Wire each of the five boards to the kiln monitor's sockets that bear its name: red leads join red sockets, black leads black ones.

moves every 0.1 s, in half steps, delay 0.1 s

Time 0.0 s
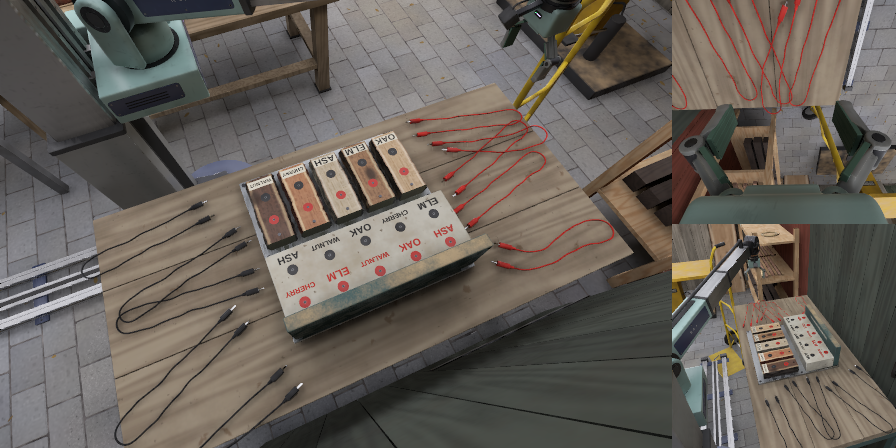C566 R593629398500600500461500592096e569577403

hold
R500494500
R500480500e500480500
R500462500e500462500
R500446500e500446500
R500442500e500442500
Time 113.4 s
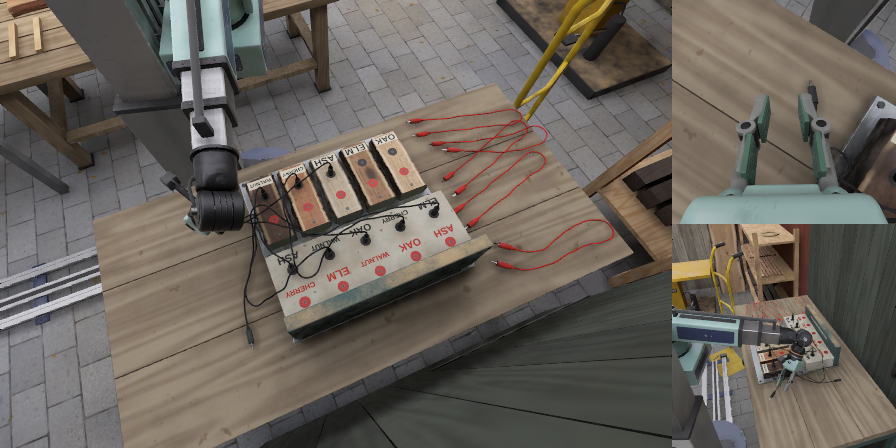C566 R421675333448579533555500584029e446625338

B521505500
hold
hold
R481514511498498499500 B500500500
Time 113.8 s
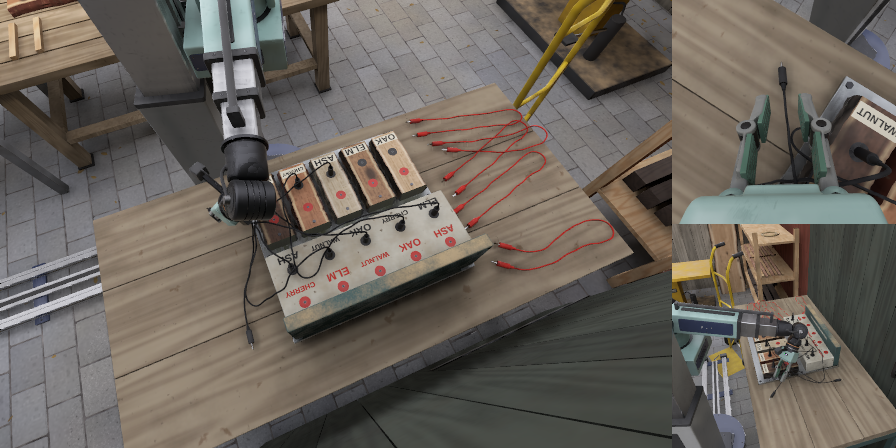C566 R431675337448579533555500584029e456625342

R468528521500494497500
R456540529498492496500
R452550528498492496500
R457556525498492496500
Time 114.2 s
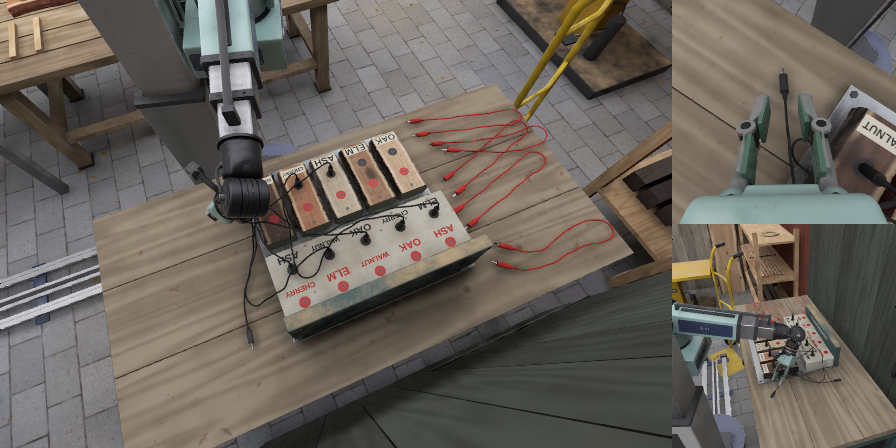C566 R428677338448579532553500585029e452628345

R468560521
R476552514498496499500
R487538507
R495522503
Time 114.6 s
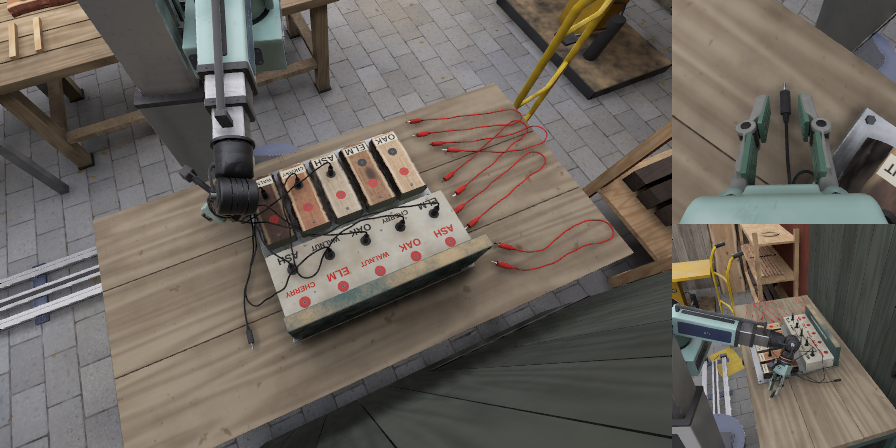C566 R420687342449581530550500587029e447635350

hold
hold
hold
hold
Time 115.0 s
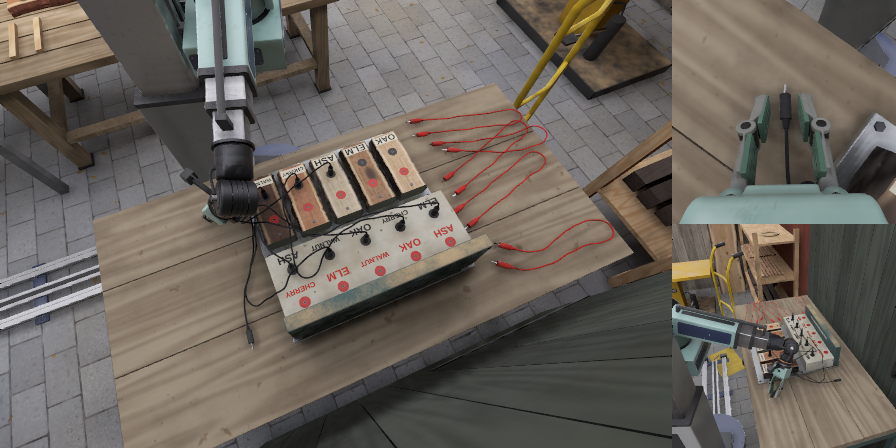C566 R420690343449581529549500587029e446637350

R500500500500500500470
hold
hold
hold
hold
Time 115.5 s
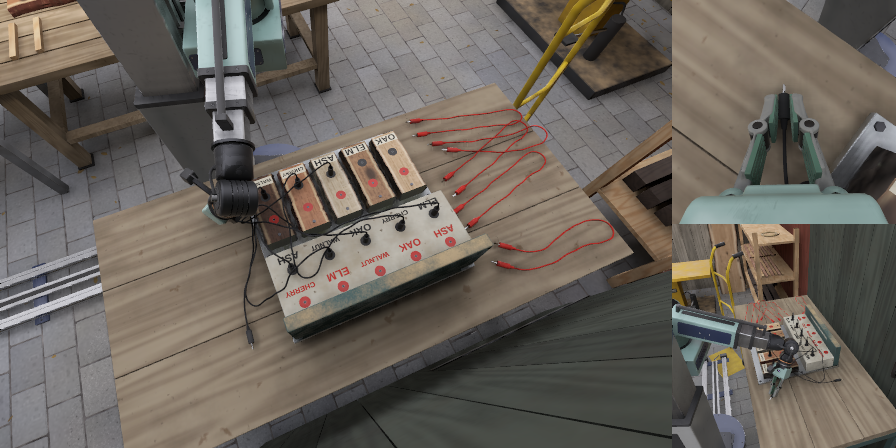C566 R420690343449581529549500587012e446637350

hold
R498494499500504497500
R497486497497512495500
R497474495495522491500
R496462492490532487500
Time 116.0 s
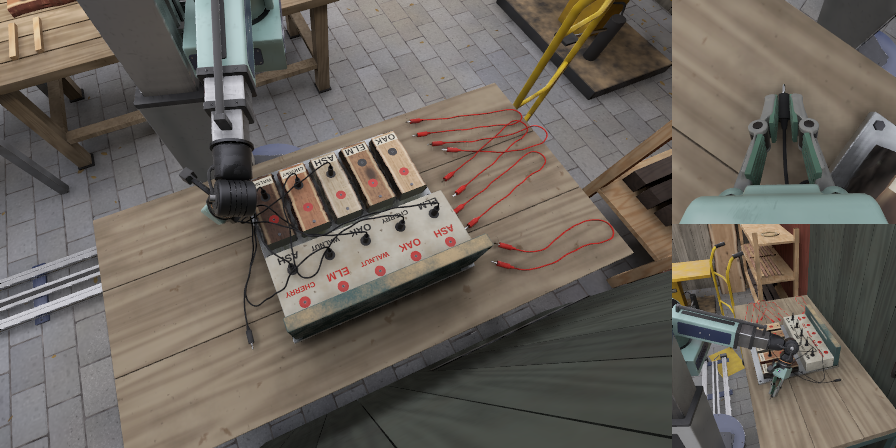C566 R420690343449581529550500586011e446636350

R499450489488540486500
R503442487487544484500
R508436486484546485500
R516434487484546485500
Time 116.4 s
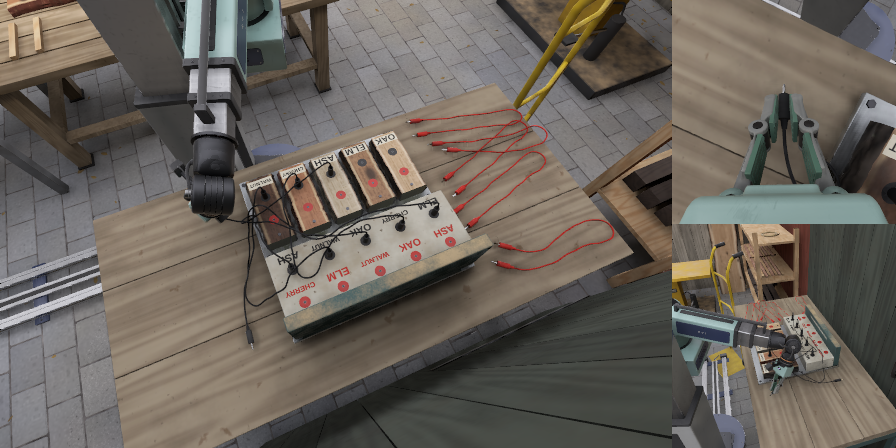C566 R419683341461586533565500576011e440628347

R523430488483546486500
R528428487482546488500
R538426487482546488500
R546426488480546489500
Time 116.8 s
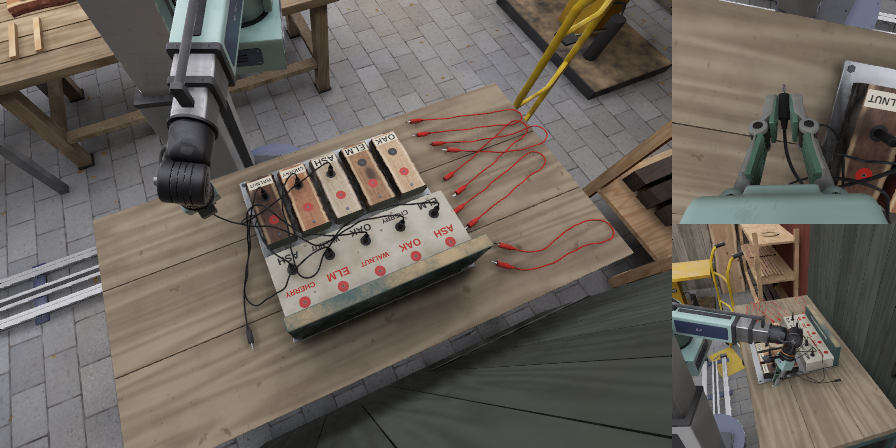C566 R423671339479592532584500555011e435616346

R554426490481546492500
R563426492481546492500
R573426495479546494500
R584426498478546495500
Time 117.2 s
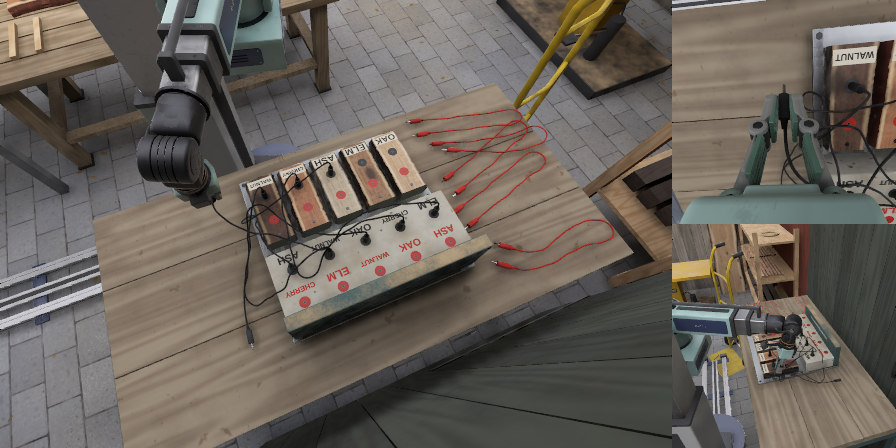C566 R431659337491596526595501532011e436604348

R593426503478546495500
R599428505477546497500
R608430510476546498500
R614434515476546498500
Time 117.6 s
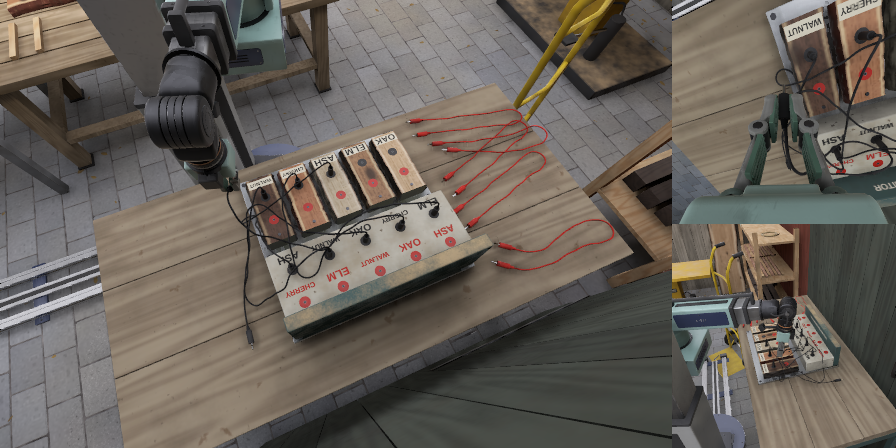C566 R445647337498599515600501506011e444593354

R622438521476546501500
R625442526475546503500
R630448533475544506500
R632454540475544506500
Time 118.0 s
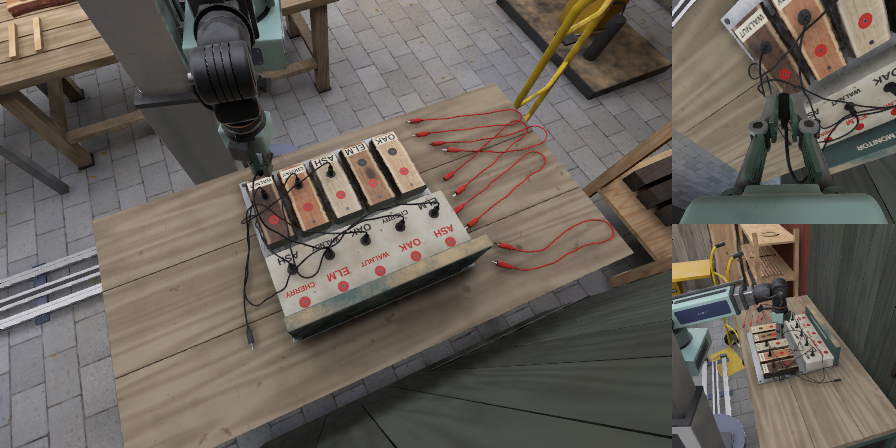C566 R464636340499600501598501481011e458585364

R630464548475544508500
R630472556475544508500
R625484562476542511500
R620494568474542513500
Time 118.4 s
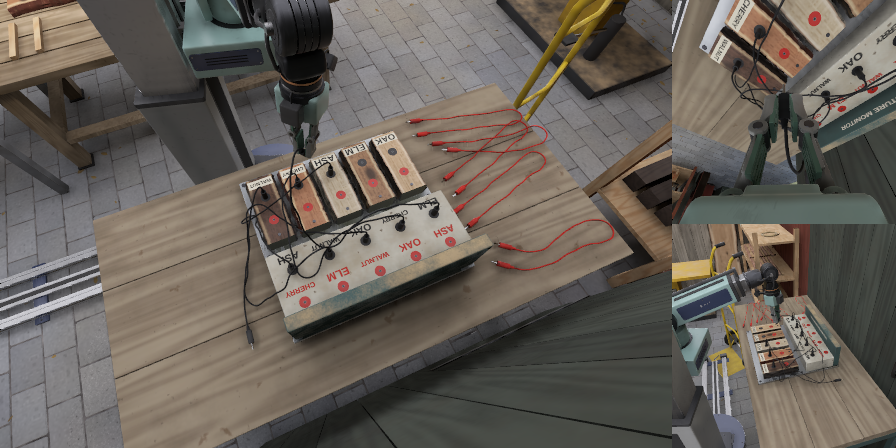C566 R485630348493599488591501458011e477580376

R612512575475540516500
R601530579473540517500
R587554580474538520500
R571578578474536523500
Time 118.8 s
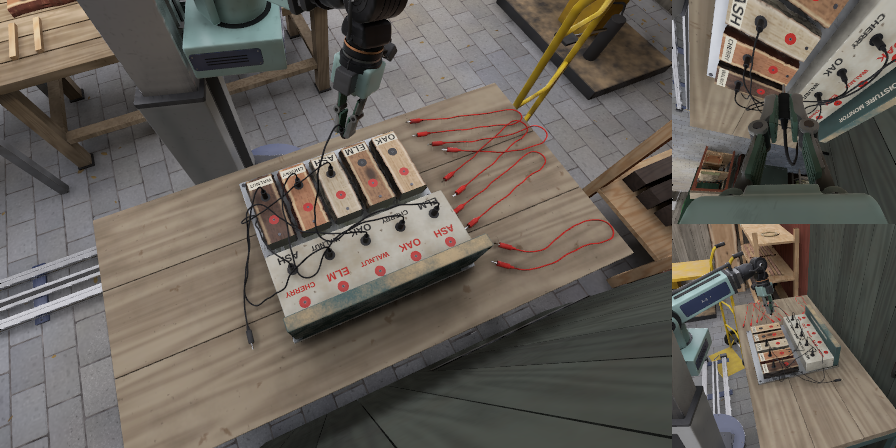C566 R501630358483596478580501440011e497583391

R553602568477530522500
R536620554480524522500
R523634539482518519500
R514640527486512517500
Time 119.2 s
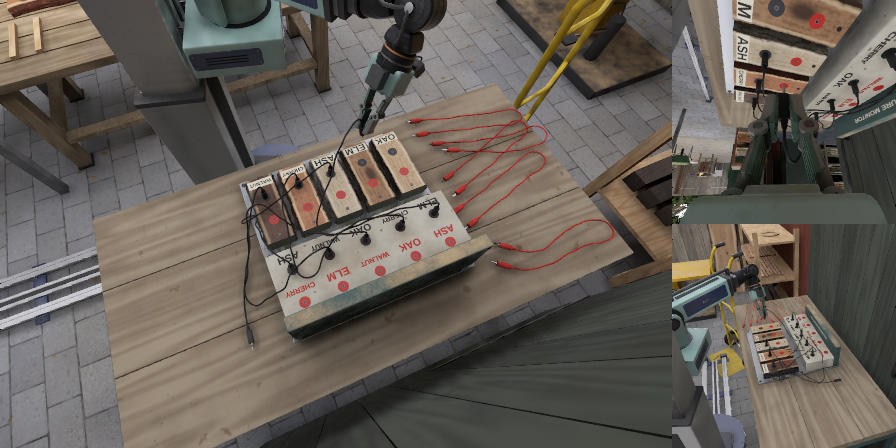C566 R513646371464588468566500425011e513597403

R507630516489508514500
R505604509492504509500
R502570504
hold
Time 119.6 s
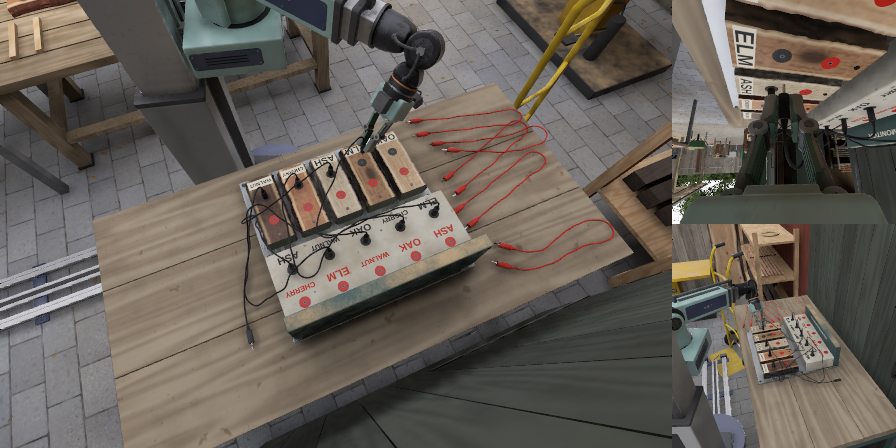C566 R514665374455582465562500422011e519617407

hold
R500504500500500500500
hold
hold
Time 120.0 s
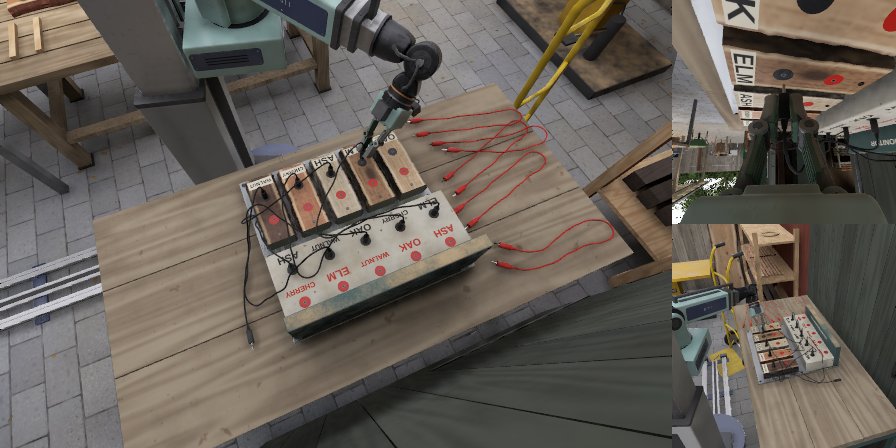C566 R515671375454581464562500421011e519621408

R502508501
R502516501
R502524501
R500528500
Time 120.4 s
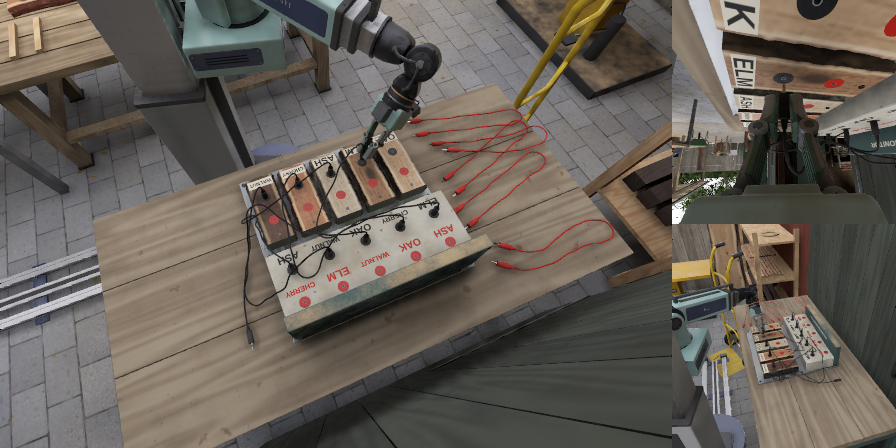C566 R515672375454581464562500421011e520622408

R500522500
R500514500500500500500
hold
hold
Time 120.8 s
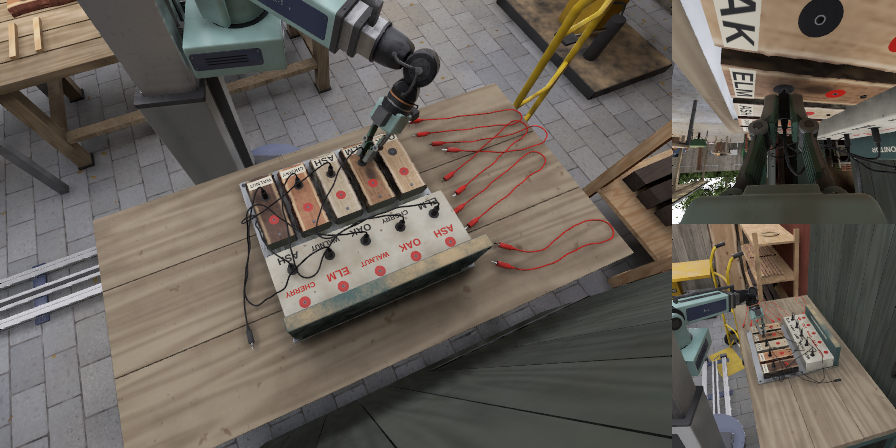C566 R515676375454581464562500421011e520624408

hold
R500514500
R498524499
R498524499
hold
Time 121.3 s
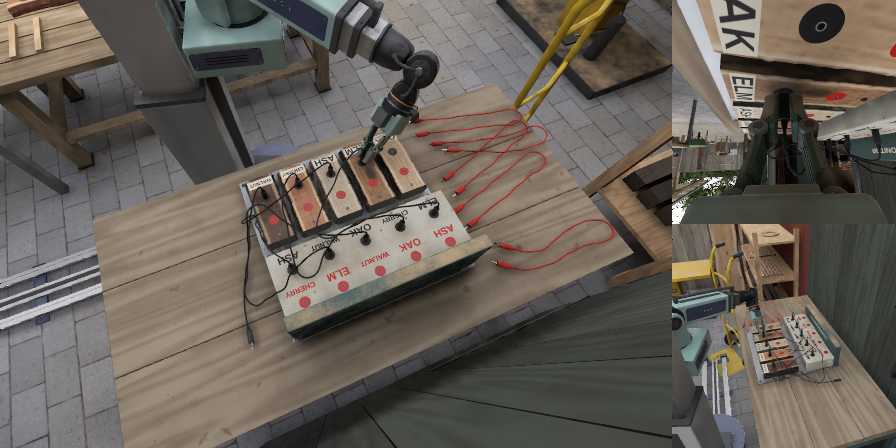C566 R515677375454581463562500421011e520626408

R498506499
R498498499
hold
R498496499
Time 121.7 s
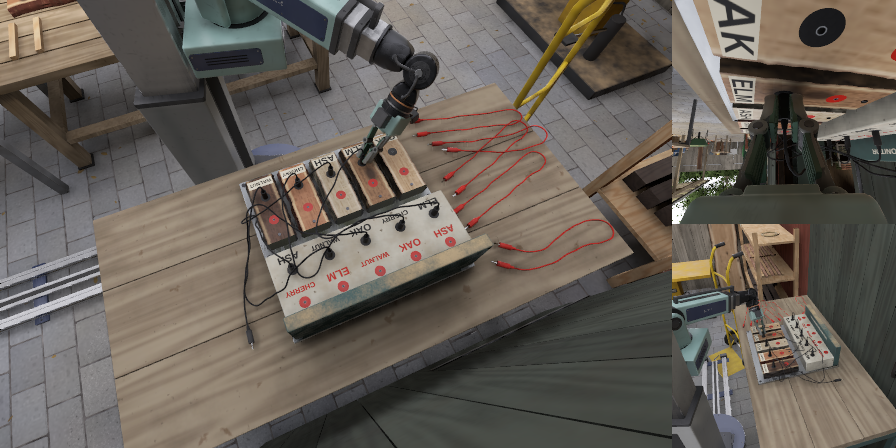C566 R515677375453581463562500421011e520626408

hold
hold
R500498500499500502518
hold
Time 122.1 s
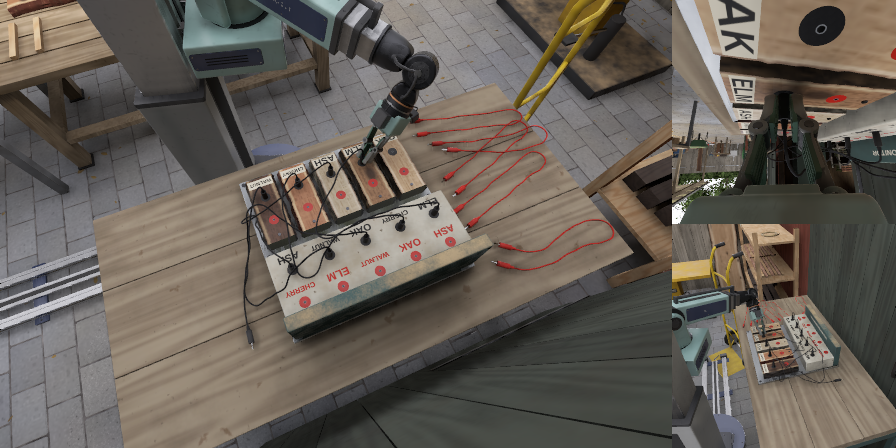C566 R515677375454581464562500421011e520626408

hold
R500498500500500500500
R503496500501502498500
R511480506504506495500
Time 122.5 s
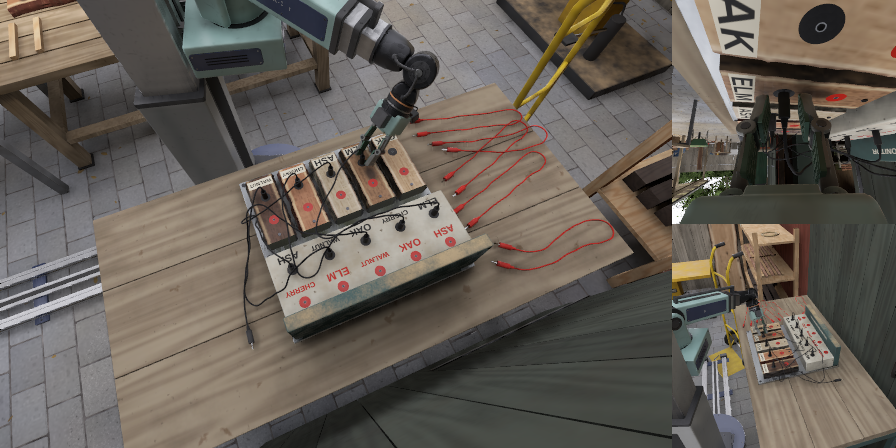C566 R515677375453581464562500421029e520626408

R521460512506514489500
R529436515512524482500
R532420515514530476500
R525414504517536470500
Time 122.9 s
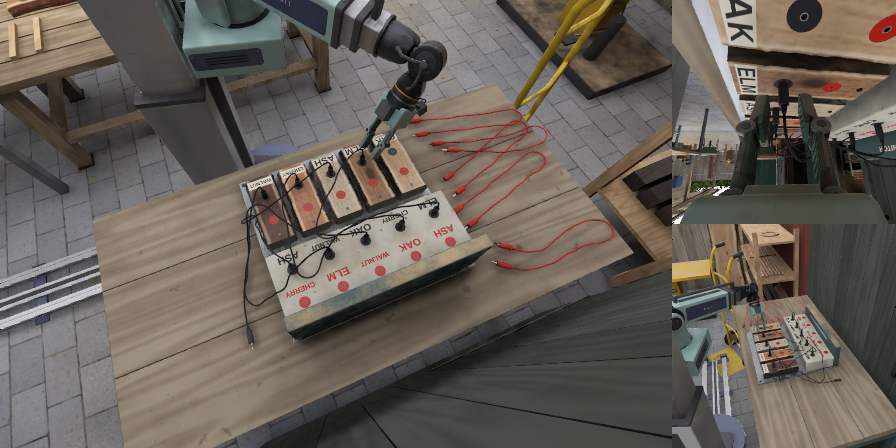C566 R518670377456585471555500416029e521620406

R515416494515538468500
R501422480515538468500
R489430468514538467500
R475438457512538466500
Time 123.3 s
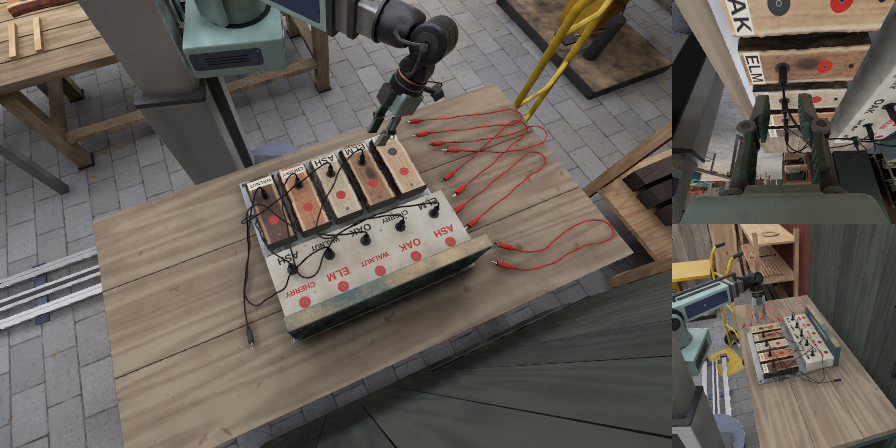C566 R520657376467594487536500407029e519605399

R463444447509540466500
R449450439508540465500
R440454431505540465500
R431460424502538466500
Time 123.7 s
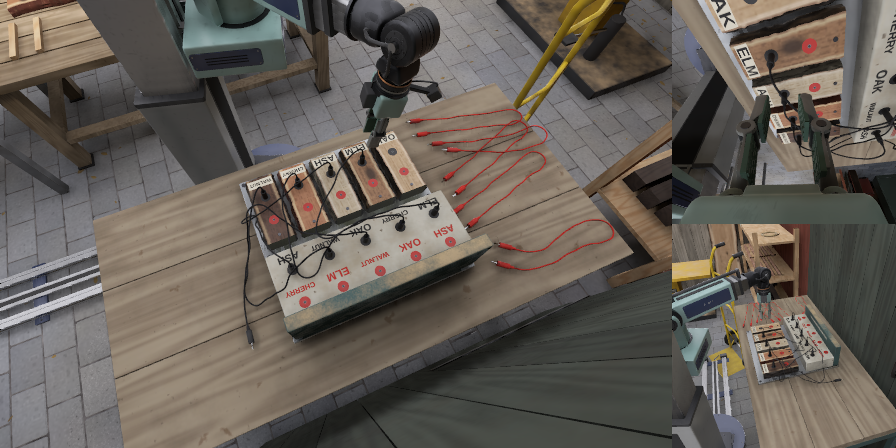C566 R516649368482598497518500402029e508595387

R424466416499538466500
R415474411498538465500
R409478406496540466500
R403484404494540467500
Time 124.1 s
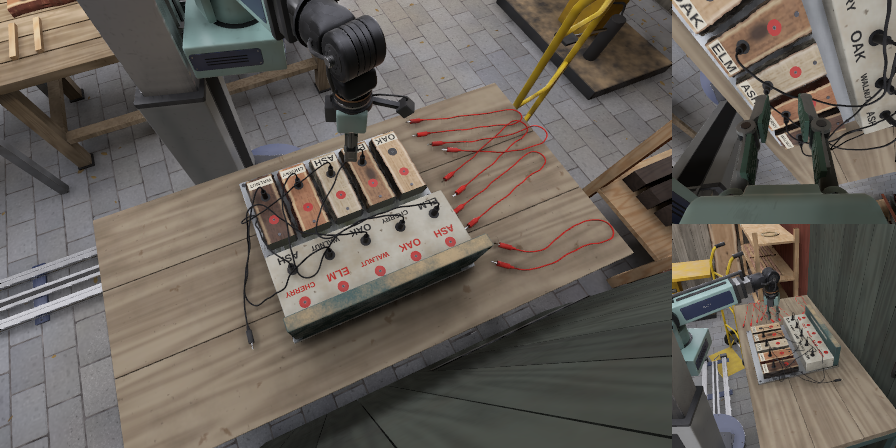C566 R502642353504600500494500400029e490590376

R400490401492540468500
R397496399489540468500
R392502398489540468500
R392512398488540470500
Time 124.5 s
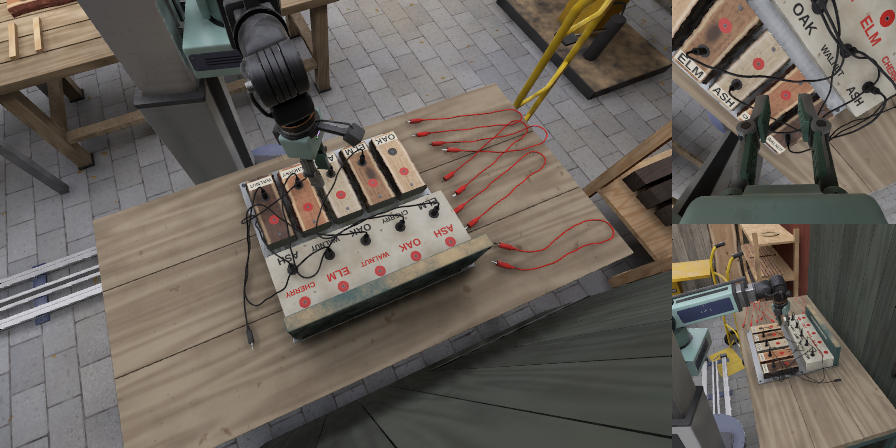C566 R489641339520598495474500403029e469589365

R392520398485540470500
R395528398484542472500
R397536399483542473500
R401544403482542475500
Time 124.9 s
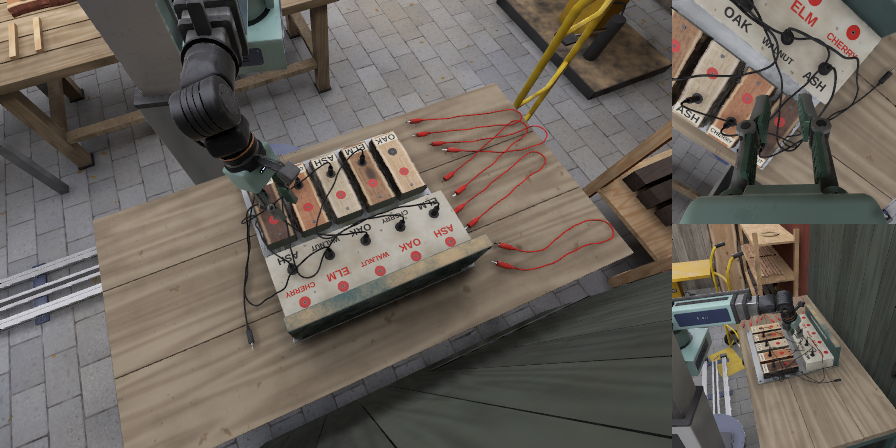C566 R470644320535591481451500413029e449593357

R406554406479542475500
R415562411478542477500
R421570416476544478500
R432578422477544481500
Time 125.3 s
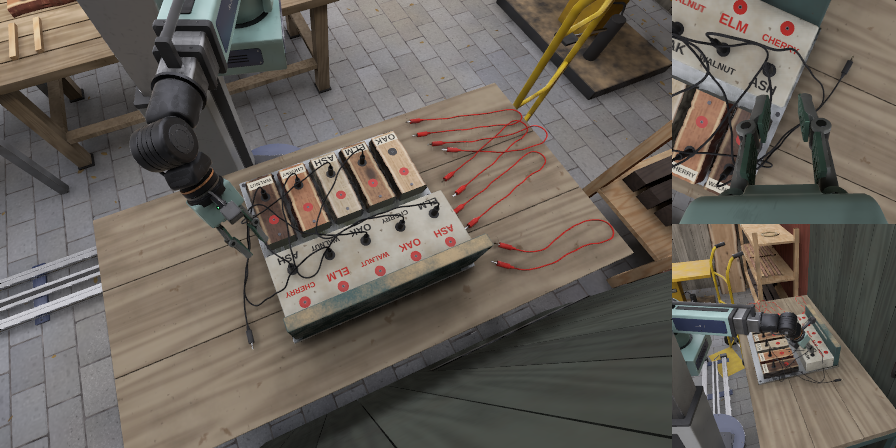C566 R455653305541583462432500427029e434604352

R441584430477544481500
R453588437475544483500
R463590444474544484500
R474588456474544487500
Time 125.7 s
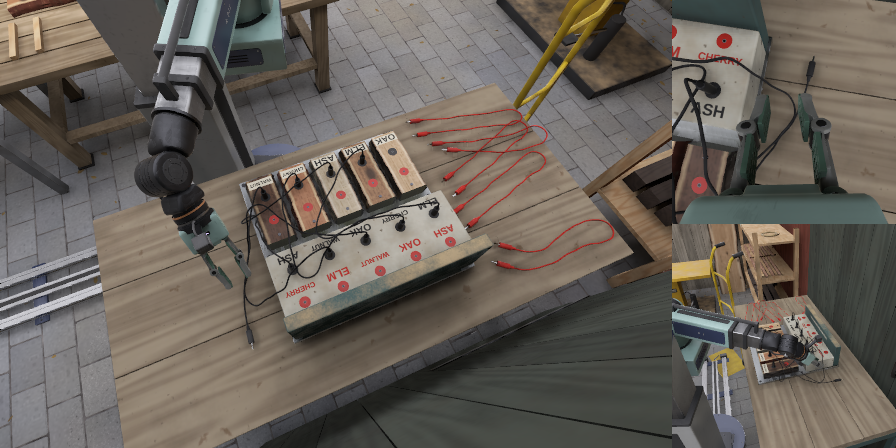C566 R446666293538572442416501445029e427619351

R482580468473542489500
R491564480478538492500
R495544491481530495500
R497524497
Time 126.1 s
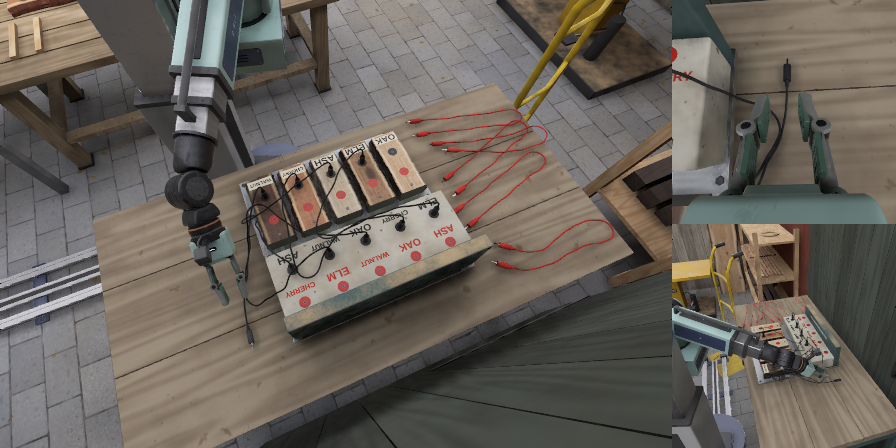C566 R443678288528561426406500465029e428635353

hold
R500504500498504499500
hold
hold
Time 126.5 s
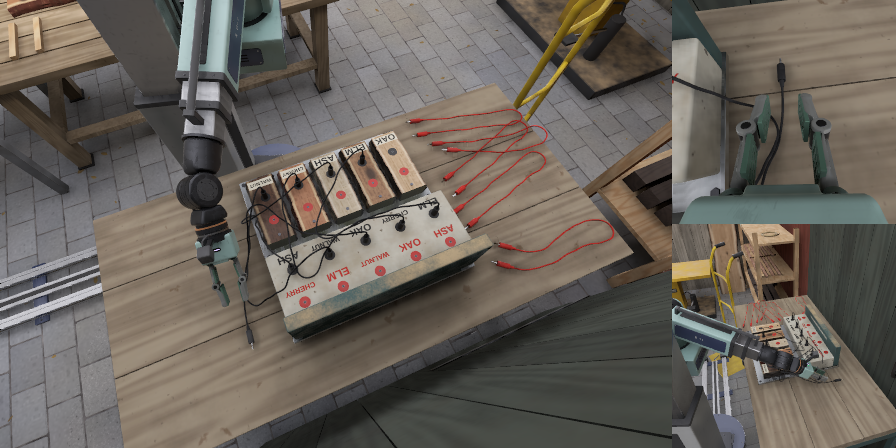C566 R443680288524558422404500471029e430639356

hold
R509506476500498500500
R518512453499496502500
R524522432
R525530428500496500500
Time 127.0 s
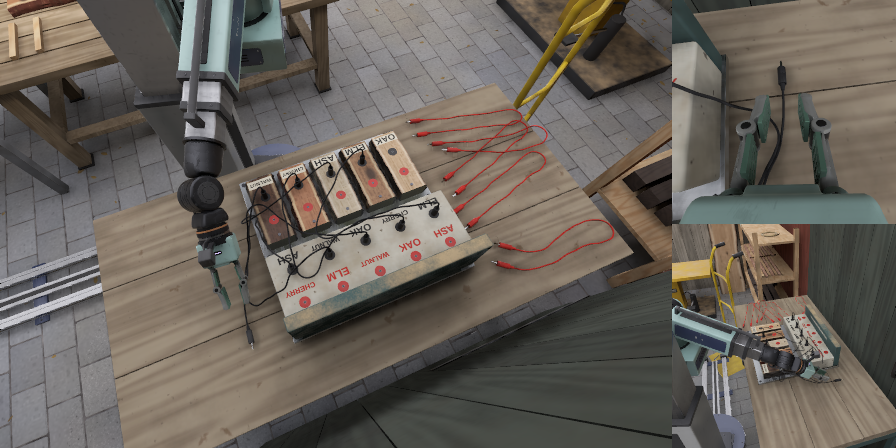C566 R444681285524558422404500470029e431640353

R521540432500496500500
R519548441500496500500
R514546457500496500500
R510536475
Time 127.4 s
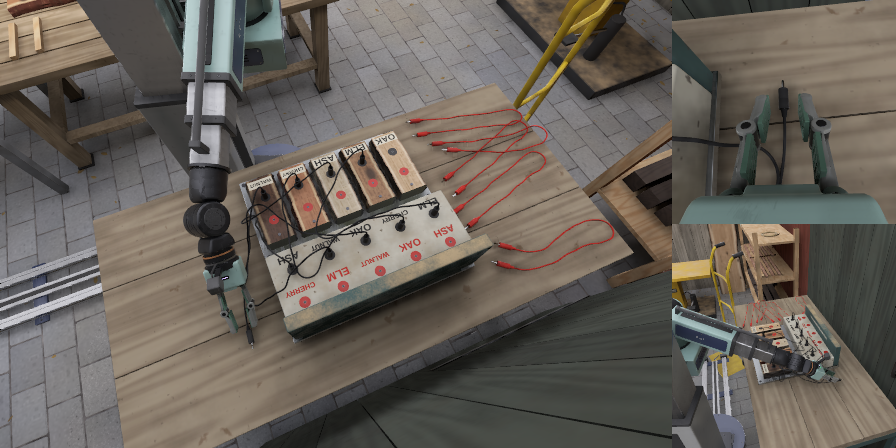C566 R447686275526558422405500469029e433646342

R504522488
hold
hold
hold
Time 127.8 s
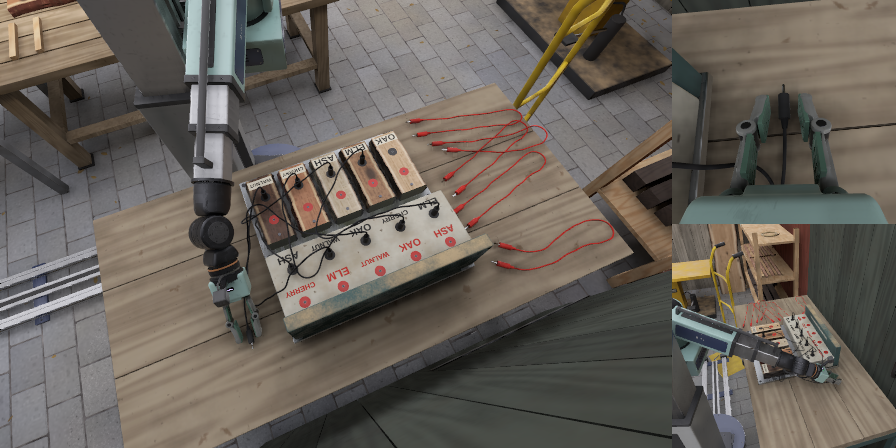C566 R449691271527558423406500467029e434650338

R500500500500500500470
hold
hold
hold
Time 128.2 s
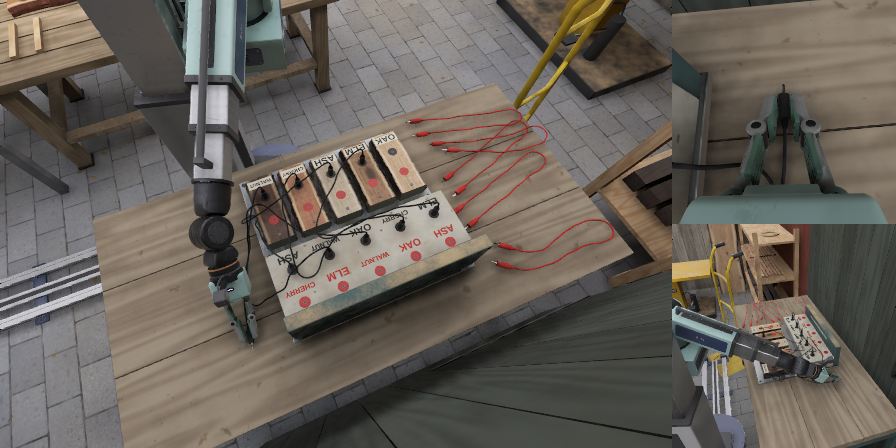C566 R449691271527558423406500467012e434650338

R500496500
R499476502504494501500
R497450503510486503500
R498416509518474507500
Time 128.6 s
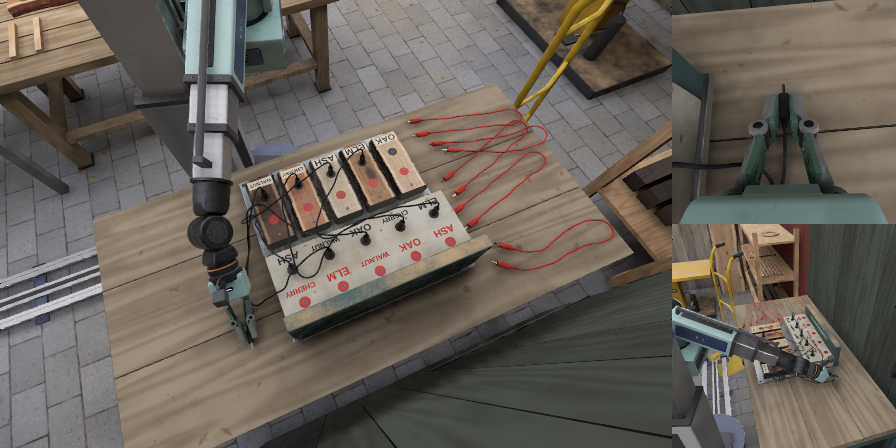C566 R449690271528558424406500466011e434649338

R502390517522466510500
R509374530527462514500
R519370546527460517500
R532376562527462517500
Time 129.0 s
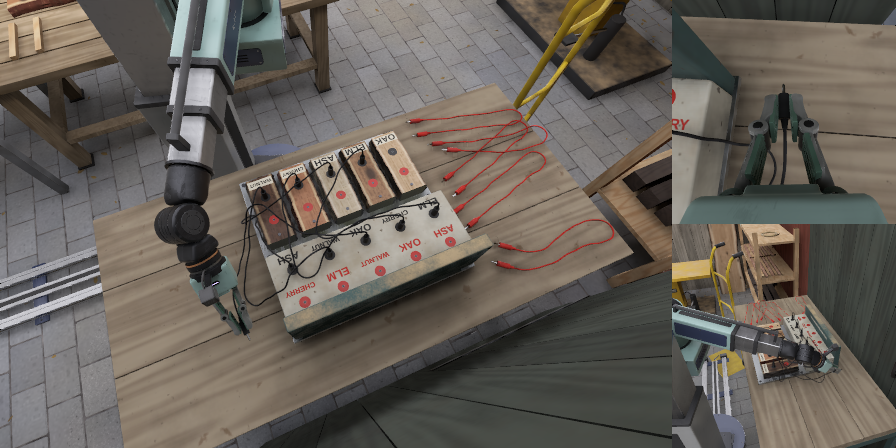C566 R449675273536567435412500452011e430631334

R548384574526462518500
R560396584523464519500
R570406592523466519500
R578418598521468519500
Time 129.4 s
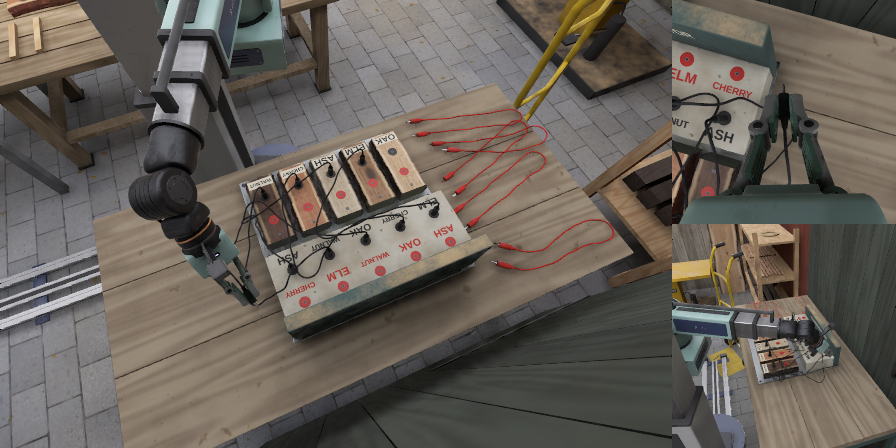C566 R456656284539579454424499434011e434609335

R582428602521470519500
R587438606519472521500
R588444607518472519500
R590452608516474521500
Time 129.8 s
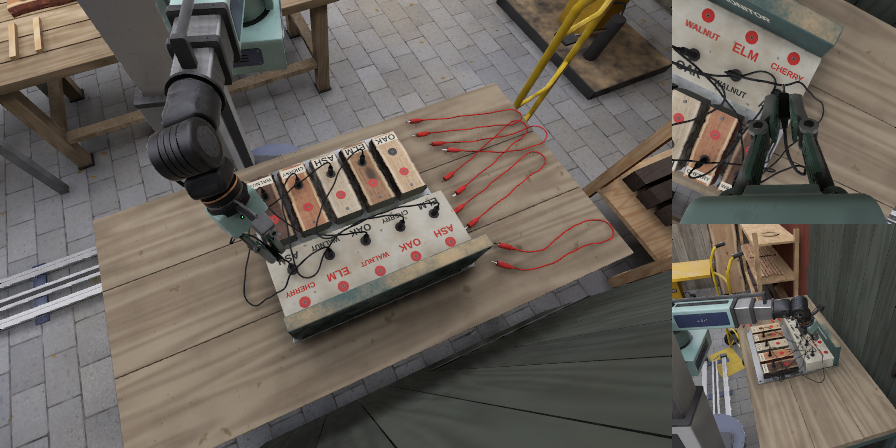C566 R468643300536588470437499423011e445595342

R592458610515474520500
R594464609514476521500
R596468611514476521500
R595474612514476521500
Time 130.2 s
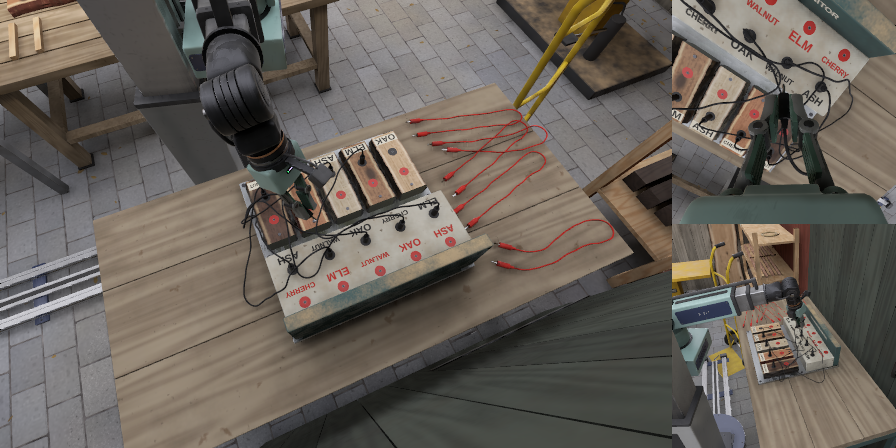C566 R483636318529594482449499414011e461586352

R596478613512476523500
R596484613514476524500
R596488613513476526500
R595496615511476527500
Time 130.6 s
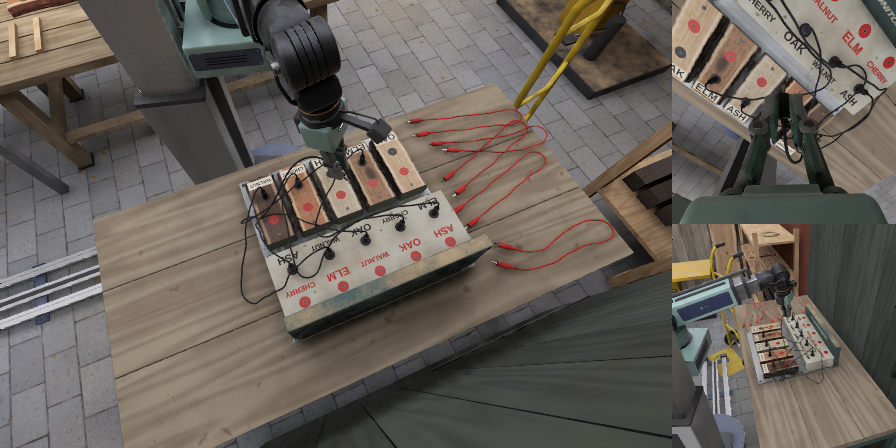C566 R500632338516598493462499408011e478582363

R593502614511476527500
R592510615512474530500
R591518614509474533500
R587530609510472536500
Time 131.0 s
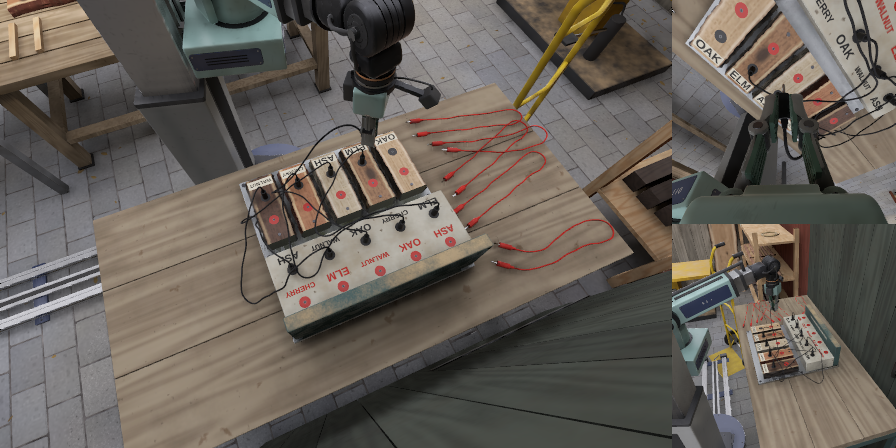C566 R515632357500600499475499403011e497581375

R582544602507472539500
R574560590507472542500
R564574577505472542500
R551590561505472542500
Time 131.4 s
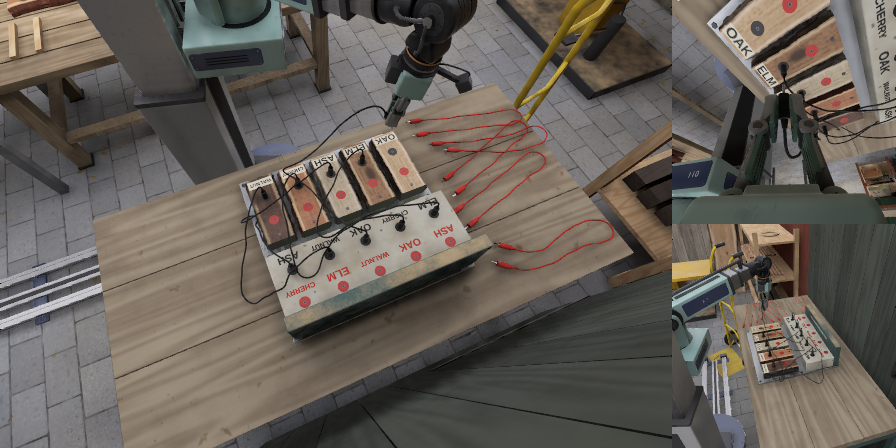C566 R526638372481598501489499401011e518587387

R540606545503474544500
R532622531502474542500
R525628520499476543500
R516612513498480534500
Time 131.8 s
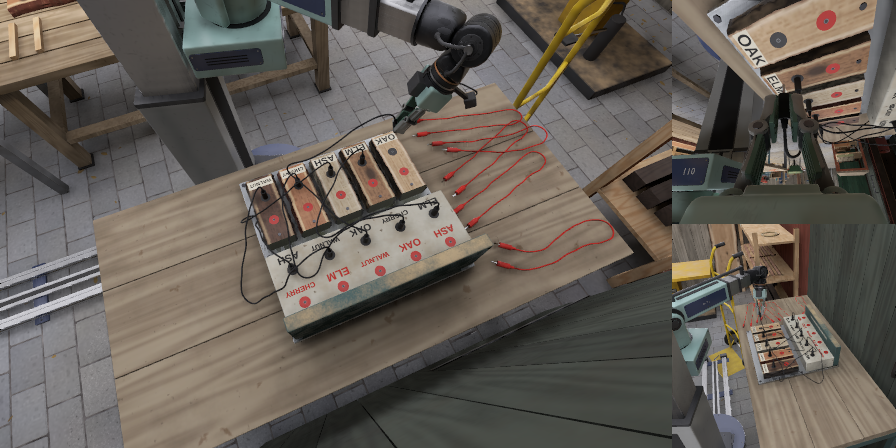C566 R534657381455589497506500400011e536603394

R511586506498486524500
R505552504499492514500
hold
hold
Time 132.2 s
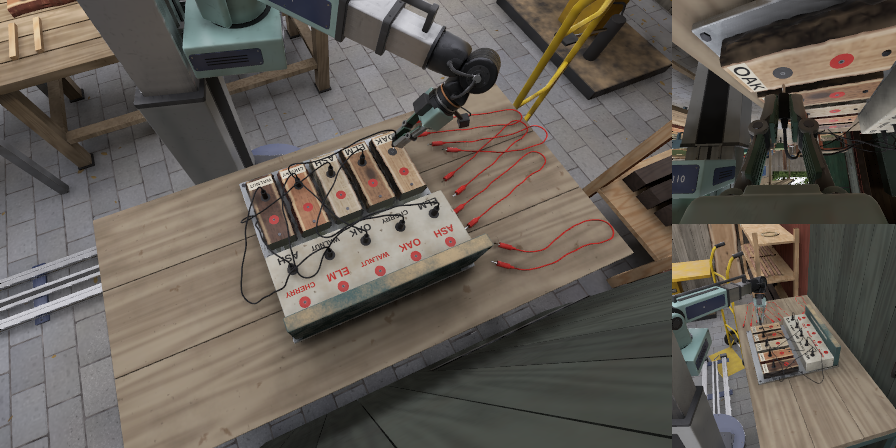C566 R535670382443582492514500401011e546620398

R500502500
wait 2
R501506498
R501514498
R501524498
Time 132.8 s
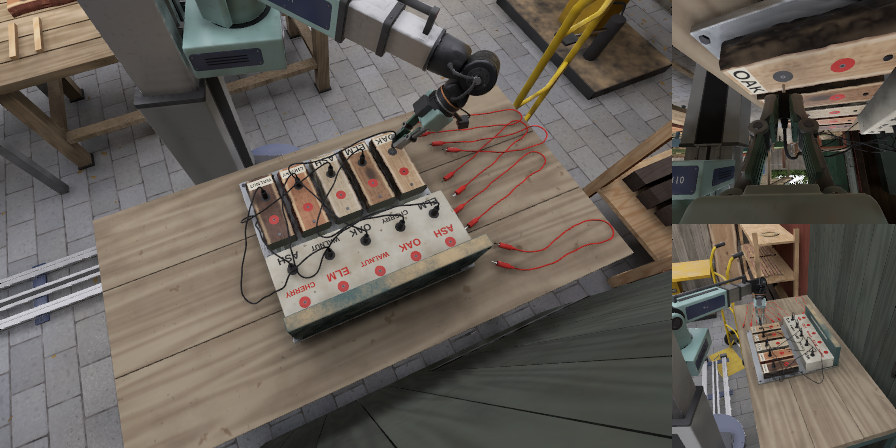C566 R535671382443582492514500401011e546621398

R501530498
R501534498
R501538498
R501530498
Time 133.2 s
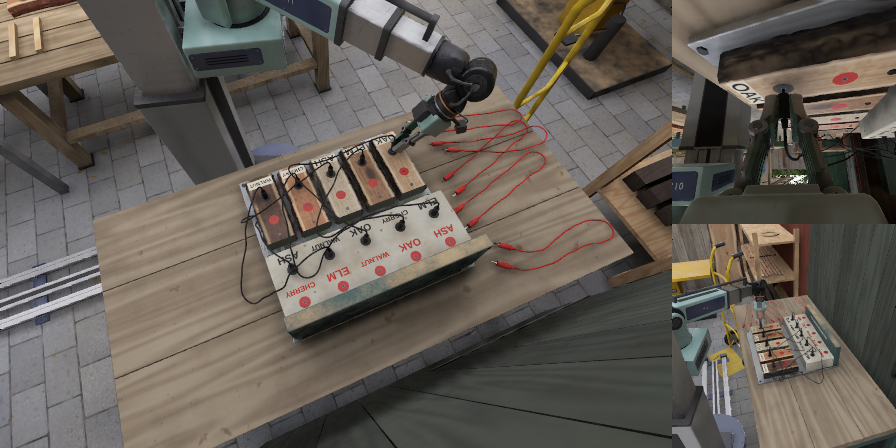C566 R535675382442581492514500401011e547625398

hold
R501506498
R501498498
hold
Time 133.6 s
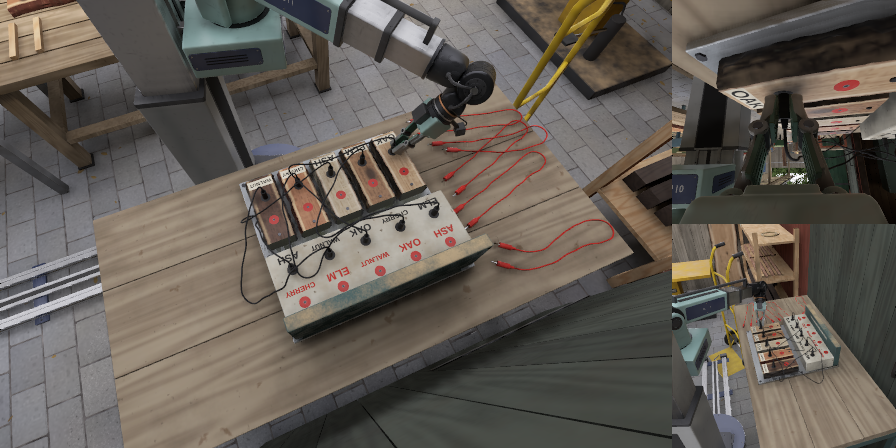C566 R536677382442581492514500401011e547627398

R501496498
hold
hold
R501496498498500499518
hold
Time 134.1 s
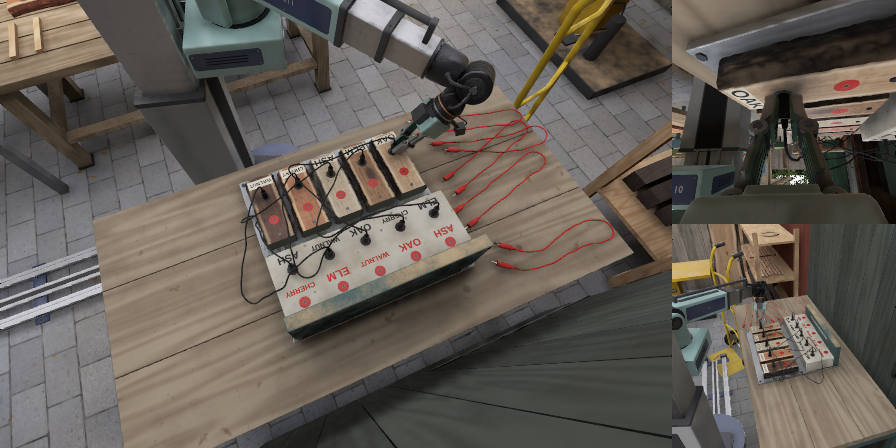C566 R535677382443581492514500401011e546626398

hold
hold
hold
hold
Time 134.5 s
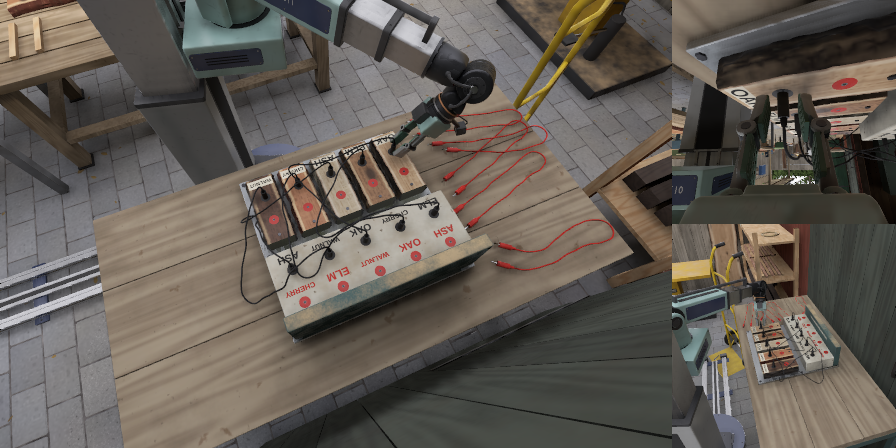C566 R536677382443582492514500401029e546626398

R507490501501496498500
R519470502501488496500
R532442505503476493500
R542418508503464490500
R542406508503456487500
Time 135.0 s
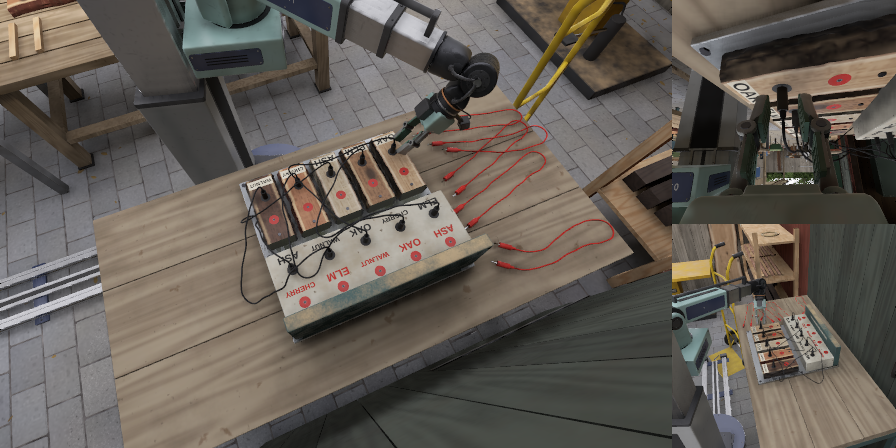C566 R538673382445583489519500402029e547622399

R535404508503452487500
R525410504506452487500
R514418498507452488500
R507428495507450488500
